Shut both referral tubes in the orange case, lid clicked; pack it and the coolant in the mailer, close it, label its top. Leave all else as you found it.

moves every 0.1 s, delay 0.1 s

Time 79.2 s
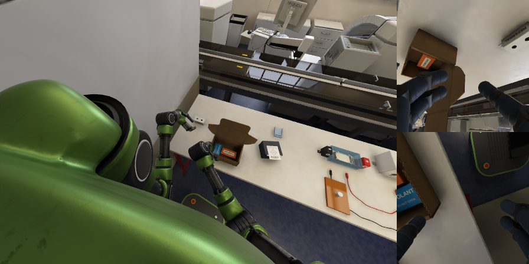C559 R510699323500600500436500423096t500443645i512555647m488556647e540655234 L488679372560579509484500599039t500529645i512472647m488472647e457658266

hold
hold
hold
hold
hold
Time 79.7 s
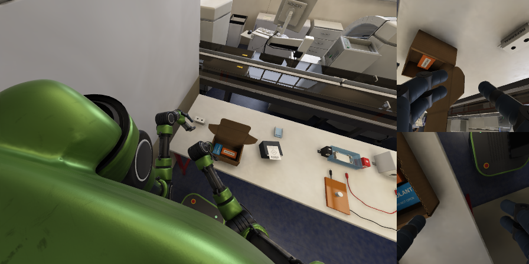C559 R510699323500600500436500423096t500443645i512555647m488556647e541655235 L488679372561579509484500599039t500529645i512472647m488472647e459658266

R513494500502501502500t500507501i500495500m500495500 L511498501
R524489502504502503500t500513501i500488500m500489500 L521497503
R539482504506503505500t500512500m500489500 L534496506
R549478506508503506500t500511500i500488500m500489500 L543495508
R556475507509503507500t500511500i500488500m500489500 L546496510
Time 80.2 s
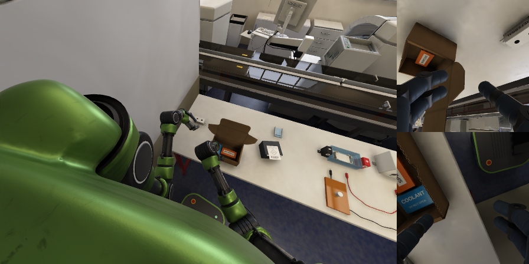C559 R518695324496600504434501425075t500454646i512545647m488546647e544655232 L495679374561579509484500599039t500529645i512472647m488472647e458658268

R560473508510504508500t500512500i500488500m500488500 L544498511
R560473508510504508500t500512500i500488500m500488500 L535501511
R560473508511505508500t500502500i500498500m500498500 L525502509501499500500
R560473508511505507500t500507498i500494499m500494499 L514502506
R560474507511505507500t500501500i500499500m500499500
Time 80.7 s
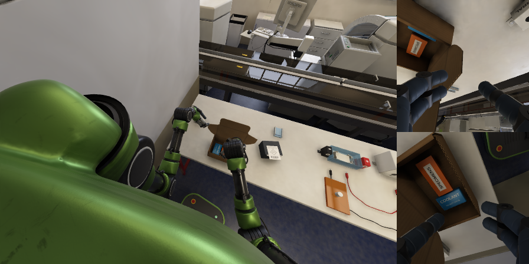C559 R540685328486597517430503428048t500468646i512532647m488533647e550657225 L510679379561579510484500599039t500529645i512472647m488472647e458658275

R560474509510504507500t500508498i500494499m500494499
R560476511510504507500t500501500i500498500m500497500
R561478514511504508500t500504499i500496499m500496499
R561482517511504508500t500509499i500493499m500492499
R561489519510504509500t500499501i500500501m500499500
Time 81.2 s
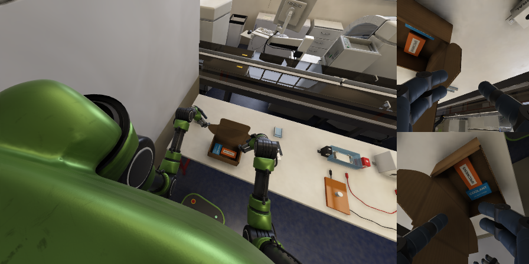C559 R568673335475591534425505434038t500473645i512527646m488528646e554657225 L511679380560579510483500599039t500529645i512472647m488472647e459658276

R560498520509504509500i500502501
R556509518508504509500m500503501
R550518515507503509500
R539520511506503508500
R529518508504502506500
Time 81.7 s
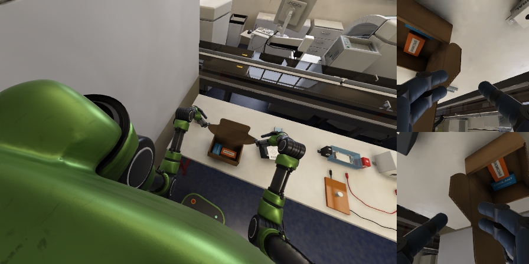C559 R592675343465582546421502438039t500472646i512528647m488527647e560656231 L511679379560579510483500599039t500529645i512472647m488472647e459658275

R516511504503502503500
R507505501
hold
R499500499500500500500
R499499499
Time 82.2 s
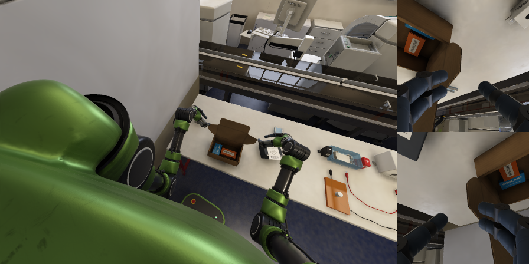C559 R598679345463579550420500440039t500471646i512528647m488528647e563655233 L511679379560579510483500599039t500529645i512472647m488472647e459658275

hold
R500499499
R497503500t500505500i500495500m500495500 L503503498t500495500i500505500m500505500
R490511503 L507511496
R483518506t500505500i500495500m500495500 L513518493i500505500m500505500
R479523508t500505500i500495500m500495500 L516524492t500495500i500505500m500505500
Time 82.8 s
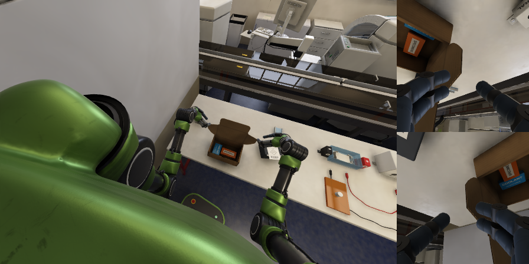C559 R597680345463579549420500440033t500475646i512525647m488525647e563655233 L512680379560579510483500599033t500526645i512475647m488475647e459658275

R480523508t500505500i500495500m500495500 L517524492500501499500t500495500i500505500m500505500
R482521506t500505500i500495500m500495500 L514521493i500505500m500505500
R487515504t500505500i500495500m500495500 L510515495t500495500i500505500m500505500
R492508502t500505500i500495500m500495500 L505508497t500495500i500505500m500505500
Rt500505500i500495500m500495500 Li500505500m500505500
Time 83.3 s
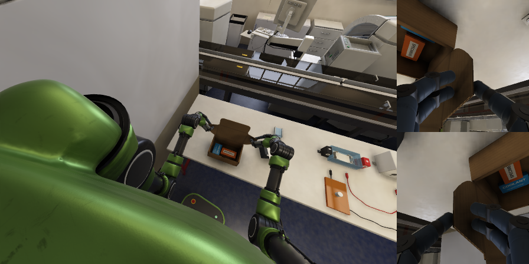C559 R589690349463579549420500440018t500482646i512517647m488517647e560656232 L519690377561579510484500599019t500519645i512483647m488483647e458658273

Rt500505500i500495500m500495500 Lt500495500i500505500m500505500
Rt500505500i500495500m500495500 Lt500495500i500505500m500505500
Rt500505500i500495500m500497500 Li500505500m500506500
Rt500500499i500495500m500500499 Lt500500501i500505500m500500499
Rt500499499i500495500m500500499 Lt500501500i500505500m500500499
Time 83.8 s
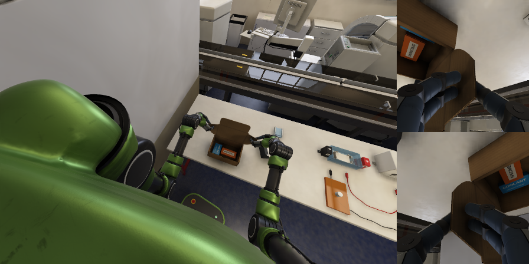C559 R588690349463579549420500440007t500488646i512511647m488513647e560656232 L519690377561578510484500599007t500513646i512490647m488487648e458658273

Ri500494499 Li500505500
Rt500505499i500498499m500496499 Lt500494498i500502499m500505499
Rt500512496i500495497m500491497 Lt500488495i500506497m500510497
Rt500517493i500491495m500486495 Lt500483492i500509494m500515494
Rt500516492i500490495m500485494 Lt500484493i500509495m500516494
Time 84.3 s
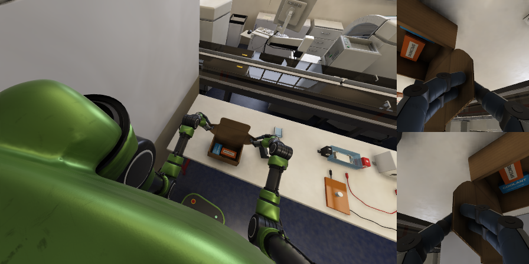C559 R588690349463579549420500440002t500490645i512505645m488513647e560656232 L519690376561579510484500599001t500510645i512495646m488488647e458658273

Rt500514493m500485494 Lt500486493i500509495
Lt500487494i500509496m500515494
hold
R500499498500500500500
hold
R499499496500503500500 L499499496500496500500
R496499492500508500500 L497499491500491500500
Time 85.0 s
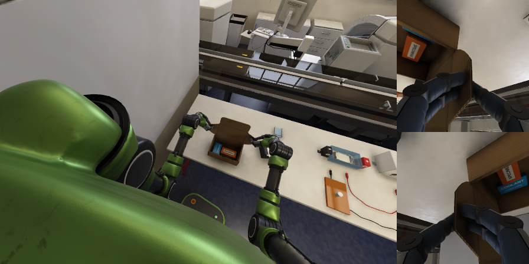C559 R588690349462579549421500439000t500492644i512505645m488512646e560656232 L519690376561578510485500599000t500509644i512496645m488489647e458658273

R493499487501513500500 L496499485500486500500
R489499483501517501500 L496499480500482499500
R486499482502519501500 L498499477500481498500
R483500483502520501500 L500500476501480498500
R480501485502519501500 L504500475501481498500
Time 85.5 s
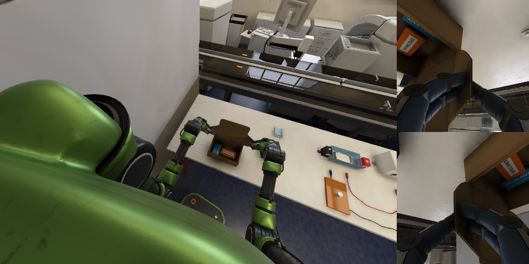C559 R585690344473578557410500457000t500492644i512504645m488511646e556657225 L518690370559578523463500593000t500509644i512496645m488490646e455658265

R478502487503519501500 L507501475501481497500
R475503488504518501500 L510503474502483496500
R473504490506516501500i500489495m500490496 L512504474503484495500i500510495m500510495
R472505491508514501500 L514506474505486494500
R472507492510512502500i500487494m500494497 L515507476506488492500i500513494m500507497
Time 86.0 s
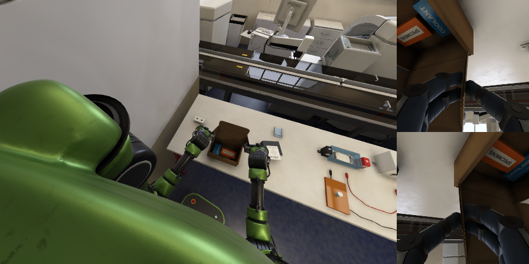C559 R577691339487575565402500480000t500492644i512506646m488507645e552658215 L520691362554575538442500582000t500509644i512494646m488494645e448656258

R475510492512509502500i500485493 L513510477507491491500
R479513491513506502500 L509513479508494490500i500516492m500504498
R485516489514503501500t500513494i500482491m500497499 L503516481509497490500
R489519487515501501500 L499519483510499489500i500519490m500503498
R492521486516500501500 L496522484511500488500
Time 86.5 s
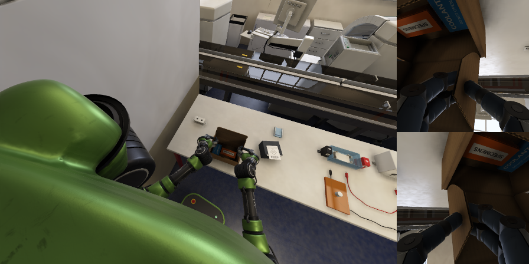C559 R569696335496561579400500495000t500492644i512509647m488505644e552657205 L524696353557561555431500572000t500509644i512491647m488496644e439655255

R494523486517499501500 L495523486512501488500
R496524488516499501500t500512495i500480489 L494524488511501488500
R498523489514498501500 L494523490510502490500t500489495i500520489
R500521491512499500500 L494522493508502491500
R501520492510499500500 L495520495507501493500
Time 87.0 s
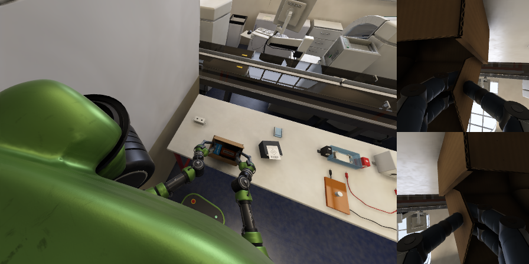C559 R567703331496542591400500495000t500493643i512509647m488506645e553656197 L522703349565542563430500572000t500508643i512491647m488495645e433652252

R501516494507499500500 L496516496504501495500
R500510496504499501500 L498510497502501497500t500490497m500506498
hold
Rt500509496i500480488m500494497
hold
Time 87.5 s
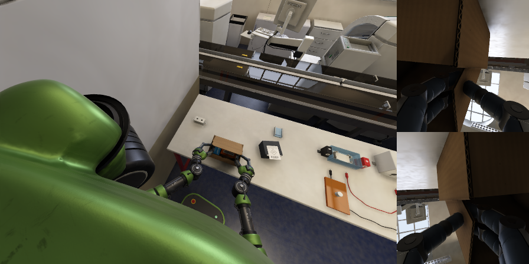C559 R568708329495532595400500494000t500493643i512509647m488508646e552656196 L520708347569532565431501573000t500508643i512492647m488493645e432652252

hold
R500502498t500505498i500489495m500497499
Rt500501500i500500501m500500501
R500502497t500499500i500502500m500502500 Lt500491496i500519488
R499501496t500497500i500503500m500503500
R498501488t500496500i500503499m500504500
R497499479t500491501i500509499m500508500
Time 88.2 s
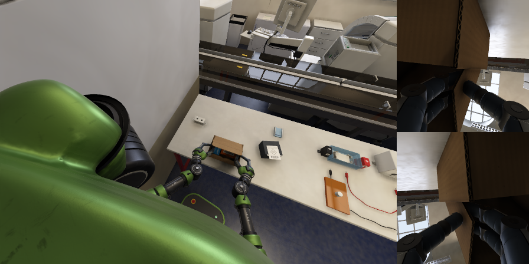C559 R567708328494532594400500494003t500491643i512512648m488510646e552656195 L520708347569532565431501573000t500508643i512492646m488493645e432652252

R500495469500500499500t500484501i500515499m500514500
R502490466500500496500t500486501i500513499m500513500
R497482469499499487500t500490501i500508500
R487475476498498478500m500505501 Lt500492497i500520488
R478471484497497470500
